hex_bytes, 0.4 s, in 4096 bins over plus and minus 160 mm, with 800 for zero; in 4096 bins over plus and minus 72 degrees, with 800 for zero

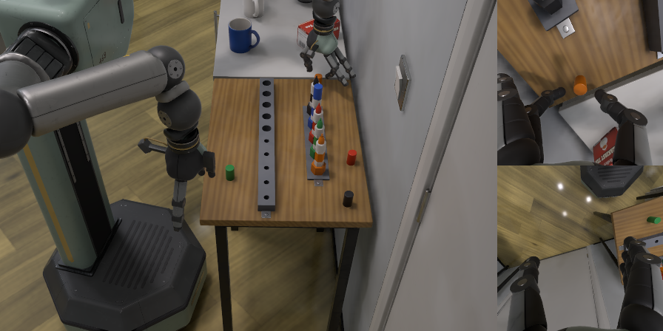R -126 895 765, 0 100 0, 25 0 97, 126, tips 0 -75 145, 23 74 147, 0 74 147, -23 74 147. L 210 1097 1442, 0 100 0, -84 0 54, 45, tips 0 32 145, 23 -100 131, 0 -31 146, -23 -103 129. Base. Camera 1156, -1 73 69, 100 1 0

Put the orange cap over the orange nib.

8008008008008008000008008008008008008008008008008008008007F47FC8EC800800800D9E80079980180080080080086D800800800800800800800
